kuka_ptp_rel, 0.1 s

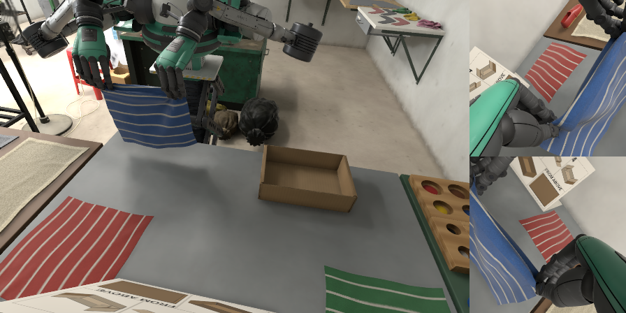R joints 76 36 -51 119 56 -95 42, 480 -54 1039, 1 -1 -100, 92 40 0, 0, tips 16 37 126, 22 52 126, 4 52 126, -13 47 121, -28 49 109. L joints 87 57 -62 123 70 -80 40, 479 129 1037, 1 0 -100, -92 40 -1, 0, tips 15 -40 126, 21 -52 126, 3 -51 126, -13 -47 121, -28 -49 109. Torso joints 230. Base. Camera 1071 385 1357, -76 -10 -65, -18 98 5

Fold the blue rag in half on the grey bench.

R: PTP_REL {A1 1.10, A2 -0.57, A3 0.64, A4 0.14, A5 0.97, A6 -1.42, A7 0.50}
L: PTP_REL {A1 0.91, A2 0.00, A3 0.83, A4 0.00, A5 1.24, A6 -1.14, A7 -0.07}
